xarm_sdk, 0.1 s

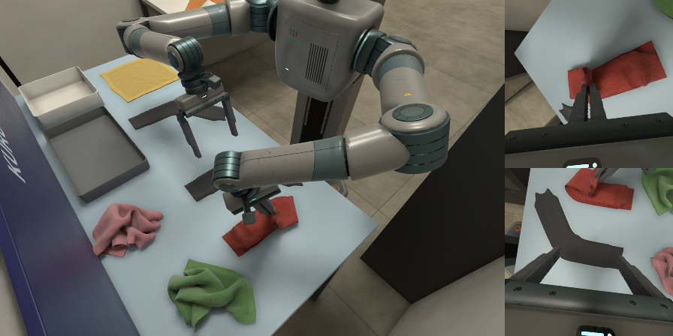R 518 -46 150, 5 34 -94, 99 -16 0, 125. L 563 198 70, -36 18 -92, 77 -50 -40, 6. Base. Camera 897 411 765, -48 -40 -79, -64 77 0
right.set_servo_cartesian([517.9, -45.6, 150.2, -180.0, -20.0, 80.7])
right.set_gripper_position(827)
left.set_servo_cartesian([562.9, 197.8, 70.3, -156.6, 2.3, 58.0])
left.set_gripper_position(37)
base.move(0.0, 0.0, 0.0)

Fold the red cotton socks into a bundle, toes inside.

right.set_servo_cartesian([517.8, -45.5, 150.1, -180.0, -20.0, 80.7])
left.set_servo_cartesian([577.6, 183.7, 51.1, -153.2, 1.1, 63.1])
left.set_gripper_position(22)
base.move(-0.1, 0.1, 0.0)
